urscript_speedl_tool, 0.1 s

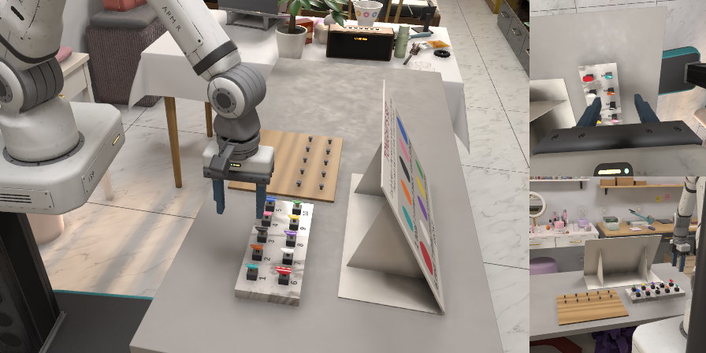R -35 530 662, 1 100 0, -98 1 18, 60. Base. Camera 699, 1 57 82, 100 -1 0

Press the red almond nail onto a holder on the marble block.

speedl(in_tool([-0.046, 0.167, -0.057, 0.00, 0.00, 0.00]), a=5)
rq_move(117)
set_base([0.000, 0.000, 0.00])
